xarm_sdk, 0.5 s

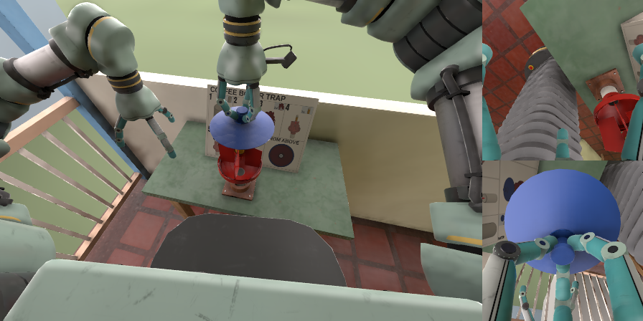R 430 33 1151, -1 -1 -100, -94 34 0, 14, tips 0 -15 144, 13 7 145, -13 8 144. L 419 280 1058, -5 0 -100, 98 -17 -5, 142, tips 0 90 142, 78 -45 142, -78 -45 142. Base. Camera 101 9 1398, 61 5 -79, 8 -100 0
right.set_servo_cartesian([429.8, 33.0, 1150.9, 179.8, -0.5, -110.1])
right.set_gripper_position(86)
right.move_thumb(0.0, -15.3, 144.4)
right.move_index(13.3, 7.3, 144.6)
right.move_middle(-12.7, 8.1, 144.5)
left.set_servo_cartesian([419.2, 280.1, 1058.4, -177.3, 0.2, 80.3])
left.set_gripper_position(850)
left.move_thumb(0.0, 90.2, 142.1)
left.move_index(78.2, -45.1, 141.9)
left.move_middle(-78.1, -45.2, 141.9)
base.move(0.0, 0.0, 0.0)

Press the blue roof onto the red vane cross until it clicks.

right.set_servo_cartesian([431.6, 40.5, 1141.3, 179.9, 0.0, -110.1])
right.set_gripper_position(223)
right.move_thumb(0.0, 18.7, 119.5)
right.move_index(-26.0, -17.1, 104.6)
right.move_middle(25.3, -15.9, 105.5)
left.set_servo_cartesian([419.2, 279.5, 1058.5, -177.3, 0.2, 80.3])
left.move_index(78.9, -45.4, 141.8)
left.move_middle(-78.3, -45.5, 141.6)
base.move(-0.1, 0.0, 0.0)
